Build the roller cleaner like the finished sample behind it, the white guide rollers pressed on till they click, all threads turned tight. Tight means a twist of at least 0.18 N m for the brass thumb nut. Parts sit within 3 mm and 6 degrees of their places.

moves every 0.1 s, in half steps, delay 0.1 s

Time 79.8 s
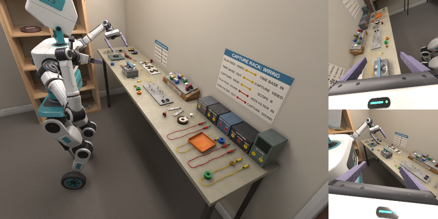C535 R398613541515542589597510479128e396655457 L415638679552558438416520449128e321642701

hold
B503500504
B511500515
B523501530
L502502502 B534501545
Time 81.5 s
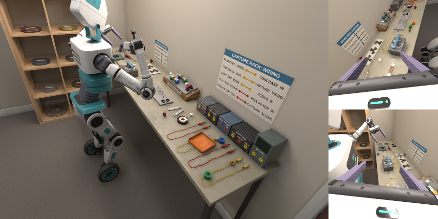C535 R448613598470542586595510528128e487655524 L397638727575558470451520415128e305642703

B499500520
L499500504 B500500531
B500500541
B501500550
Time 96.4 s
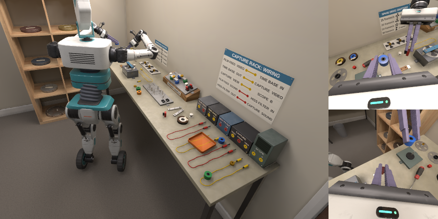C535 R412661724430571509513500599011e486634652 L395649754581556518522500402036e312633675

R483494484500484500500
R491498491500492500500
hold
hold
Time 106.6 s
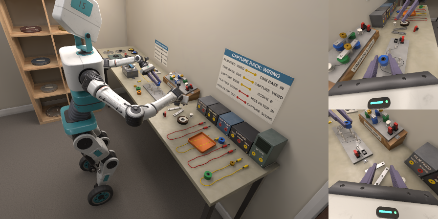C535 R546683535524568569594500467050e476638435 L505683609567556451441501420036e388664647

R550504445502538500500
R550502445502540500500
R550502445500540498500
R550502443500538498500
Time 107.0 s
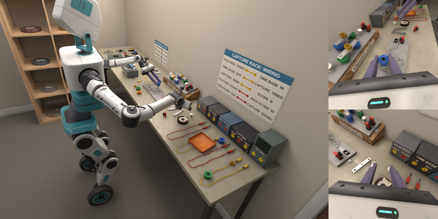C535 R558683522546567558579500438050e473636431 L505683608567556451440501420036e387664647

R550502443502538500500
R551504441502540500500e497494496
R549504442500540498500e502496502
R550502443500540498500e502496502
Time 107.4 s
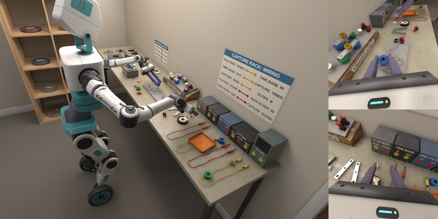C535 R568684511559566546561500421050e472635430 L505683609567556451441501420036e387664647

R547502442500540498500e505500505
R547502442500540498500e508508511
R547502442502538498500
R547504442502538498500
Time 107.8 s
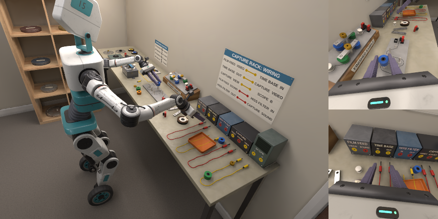C535 R580684497572565524532500405050e474636432 L505683609567556451441501420036e387664647

R545502440500540498500
R543502440500540498500
R543502440500540498500
R543502440500538498500
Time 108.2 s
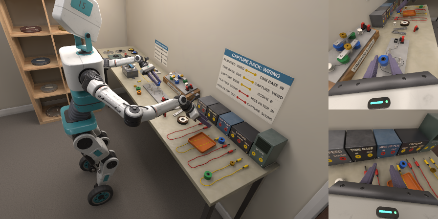C535 R589685485576564505506500400050e478639438 L505683609567556451441501420036e387664647

R543502440500538498500
R542502443498538498500
R540502445498538498500
R533500452500532498500
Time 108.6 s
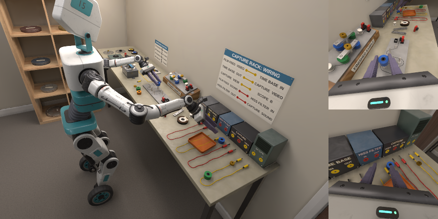C535 R598686473575564483478500402050e483641448 L505683608567556451441501420036e387664647

R525502466500522498500
R515500479500514498500
hold
hold
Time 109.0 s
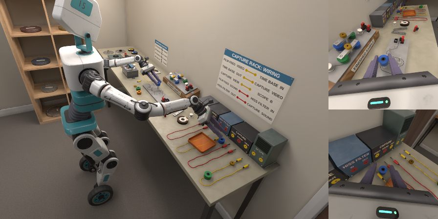C535 R603686466572563471463500407050e486641454 L505683609567556451441501420036e387664647

R500500500
hold
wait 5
L500502502
L500506502502500502500
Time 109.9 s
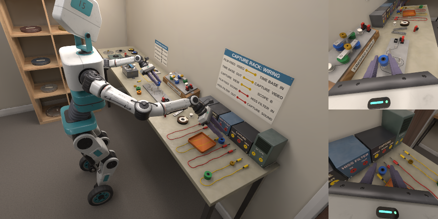C535 R603686466572563472463500407050e486641453 L505683609567556451441501420036e387664647

L500510502
L500510500
L500510500
L500510500
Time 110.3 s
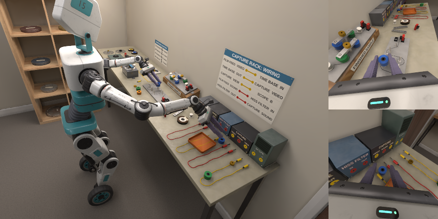C535 R603686466572563472463500407050e486641453 L505685609567556451440501420036e387664647

L500512500
L500512500
L500512500
L500510500
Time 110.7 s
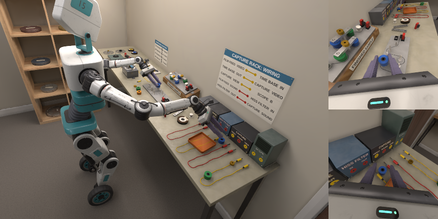C535 R603686466572563472463500407050e486641453 L506688609567557451441501420036e387665646

L500510500
L500510500
L500510500
L500510500
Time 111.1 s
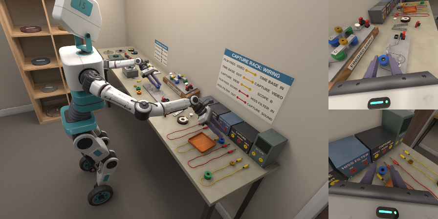C535 R603686466572563472463500407050e486641453 L506690609567557451440501420036e387666645

L500510500
L500510500
L500510500
L500512500
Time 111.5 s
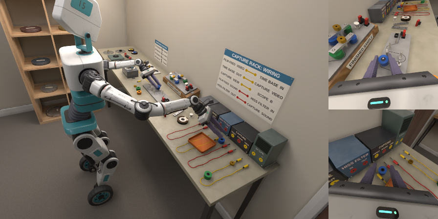C535 R603686466572563472463500407050e486641453 L506692609567557451440501420036e387667645

hold
L500504500
hold
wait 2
R509512494500506500500
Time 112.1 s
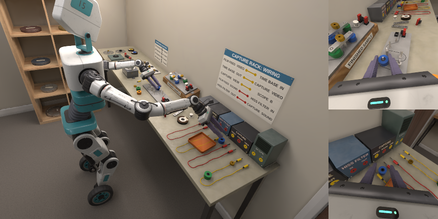C535 R603686466572563472463500407050e486641453 L506693609567557451440501420036e386668645

R519526491500512500500
R519538493498512500500 L500500502
R511542492498510500500e513502541
R505538495e508498525
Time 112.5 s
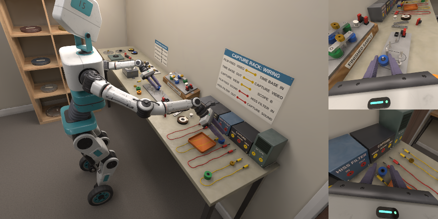C535 R606692465570563466457500410050e489643463 L506693609567557451440501420036e386668645

R502526498
R500516500
hold
hold
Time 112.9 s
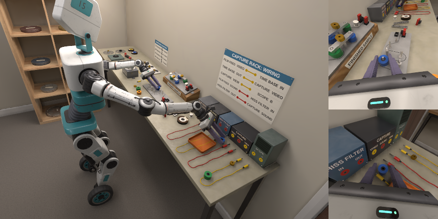C535 R606697464569563465455500411050e489643464 L506693609567557451440501420036e386668645

R498500500500500500460
R500500500500500500460
R500500500500500500460
R500498502500500500463
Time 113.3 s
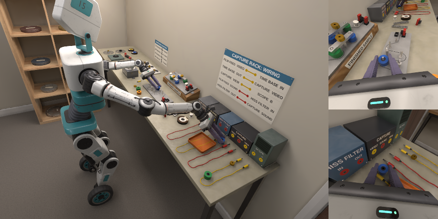C535 R606697464569563465455500411036e489643464 L506693609567557451440501420036e386668645

hold
hold
R500500500
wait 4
L500500500500500500510
L500500500500500500509
hold
hold
hold
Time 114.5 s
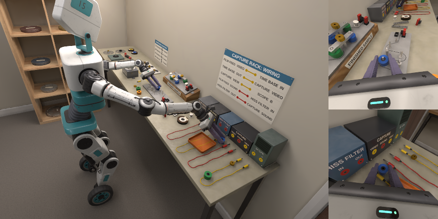C535 R606697464569563465455500411036e489643464 L506693609567556451440501420045e386668645

hold
R498484500 L498486502
R498456502500498500500 L494460503
R489438518502490500500 L482438511500498500500
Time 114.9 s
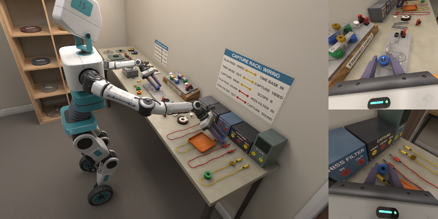C535 R606691465570563466457500410036e489641462 L505687609567556451441501420045e386666646

R470440543502480502500 L463426524500496500500
R457456560500470500500 L447426537500494502500
R450480571500464500500 L438432542500494502500
R447496575500462500500 L436440543498494502500e441468536
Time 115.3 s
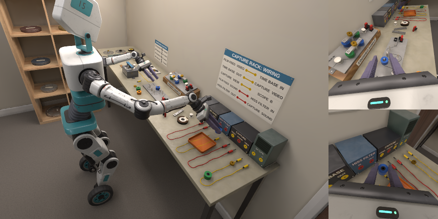C535 R598683476575563480475500403036e484639448 L495674616568557455444501417045e378661653

R445498578500462502500 L438444540498494500500
R445498576500460502500 L449452536500494500500
R445498576500460502500 L462468526500496502500
R445500578500462500500 L478480514
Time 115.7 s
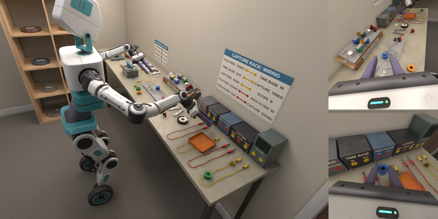C535 R586683492578563502503500400036e479637439 L483663624570557458448500414045e367655658

R445498578500462500500
R443498576500462502500
R443496576500462502500e489486482
R443496574502462500500
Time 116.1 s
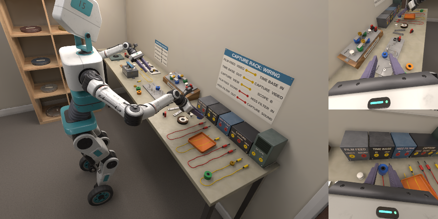C535 R573682509574563524531499405036e476636435 L482662625570558457448500415045e367654658

R443496574502462500500 L500500502
R443496574500462500500
R441496574500462500500 L500500500
R439496575500462502500
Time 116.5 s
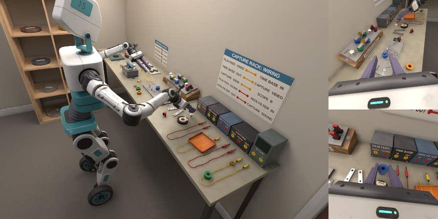C535 R561681525565563544556499417036e475635433 L482662625570558457448500415045e367654658

R441496572500462502500
R441496574500462500500
R439496575500462500500e510494511
R439496573500462500500e513498516
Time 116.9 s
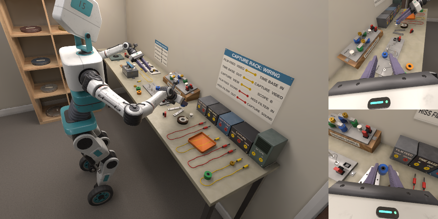C535 R547680541549563560577499437036e477635435 L482662625570558457448500415045e367654658

R438496571500462500500e513504518
R436500571500462502500e516506524
R438498571500462500500
R438498569500462500500
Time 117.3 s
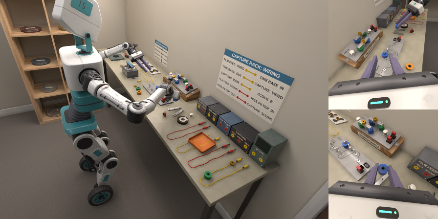C535 R534680556530563571592500461036e480636441 L482662625570558457448500415045e367654658

R438498569500462500500
R438498569500462500500
R436498569502462500500
R436498567502462500500
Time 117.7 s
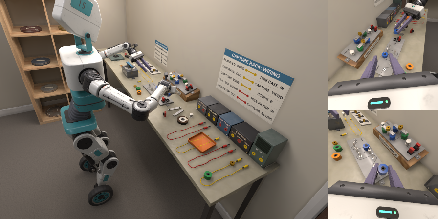C535 R520679571509563577599500489036e485639450 L482662625570558458448500415045e367654658

R437500565500462500500
R437500565500462500500
R437498565500462500500
R437500563500464500500
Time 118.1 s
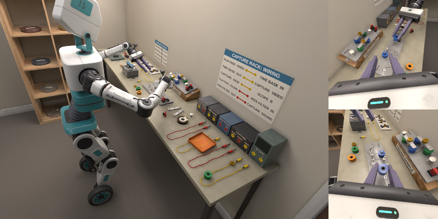C535 R505679587484563576598500521036e489643464 L482662625570558458448500415045e367654658

R441502560500466500500
R451510550500472500500
R469520533500482500500
R482522517500490500500
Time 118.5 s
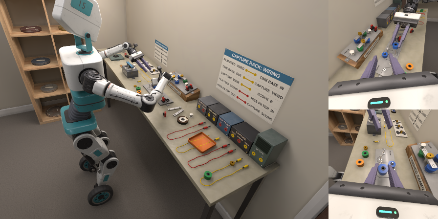C535 R496681596471563572593500538036e490645477 L482662625570558458448500415045e367654658

hold
hold
hold
hold
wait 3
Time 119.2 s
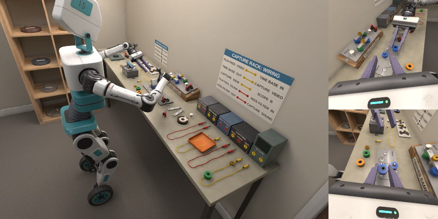C535 R495683597469563571592500539036e490646478 L482662625570558457448500415045e367654658

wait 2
R500502500
R500506500502500500500
R500510500
R502510500
R502510500
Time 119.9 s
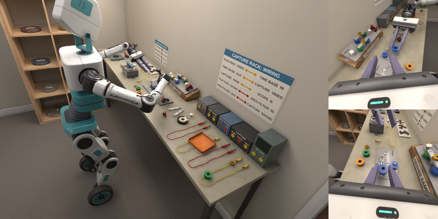C535 R495685597470562572592500539036e490647478 L482662625570558457448500415045e367654658

R500512500
R498512500
R500510500
R500510500
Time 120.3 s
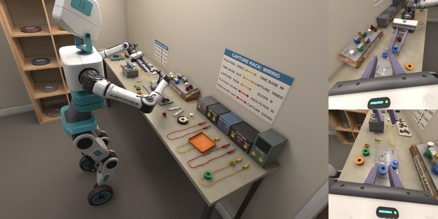C535 R495687597470562572592499539036e489648478 L482662625570558457448500415045e367654658

R500510500
R500510500
R500510500
R500512500
